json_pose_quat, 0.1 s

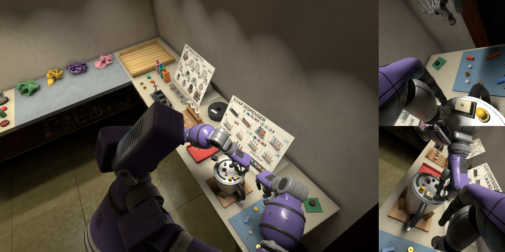R 483 -233 261, 0 0 -100, 17 98 0, 10, tips 15 29 124, 15 65 126, 7 43 74, -10 40 66. L 500 -81 186, 1 -1 -100, -65 76 -1, 0, tips 16 -36 124, 16 -57 125, 7 -45 63, -10 -43 56. Base. Camera 103 -511 1151, 26 62 -74, 87 -48 -11
{"right": {"position": [0.483, -0.233, 0.261], "rotation": [0.001, -0.087, -0.996, 0.001], "gripper": 0.010, "thumb": [0.015, 0.029, 0.124], "index": [0.015, 0.065, 0.126], "middle": [0.007, 0.043, 0.074], "ring": [-0.010, 0.040, 0.066]}, "left": {"position": [0.500, -0.081, 0.186], "rotation": [0.002, -0.345, 0.939, -0.005], "gripper": 0.000, "thumb": [0.016, -0.036, 0.124], "index": [0.016, -0.057, 0.125], "middle": [0.007, -0.045, 0.063], "ring": [-0.010, -0.043, 0.056]}, "base": [0.000, 0.000, 0.000]}

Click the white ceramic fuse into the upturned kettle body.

{"right": {"gripper": 0.011, "index": [0.016, 0.065, 0.126]}, "left": {"position": [0.500, -0.081, 0.182], "gripper": 0.001, "thumb": [0.017, -0.046, 0.121], "index": [0.017, -0.050, 0.122]}}
